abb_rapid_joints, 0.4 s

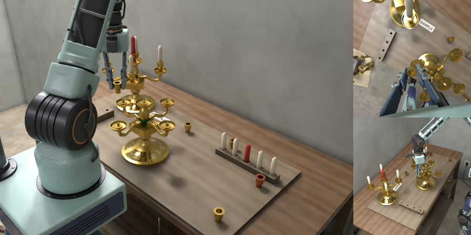R joints -20 36 30 92 -22 58 12, 426 349 1047, 0 -2 -100, 71 -70 1, 28. Torso joints 440. Base. Camera -275 -615 1613, 62 60 -51, 70 -71 1
MoveAbsJ [-20.3,36.3,30.4,91.9,-21.5,58.2,12.2], vmax, fine, tool0;
g_MoveTo 28.2;
Set_torso [440.0];
Set_base [0.0,0.0,0.0];

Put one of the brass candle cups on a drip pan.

MoveAbsJ [-19.2,36.4,29.6,93.6,-22.1,57.0,11.2], vmax, fine, tool0;
g_MoveTo 18.9;
Set_base [-0.2,0.1,0.0];
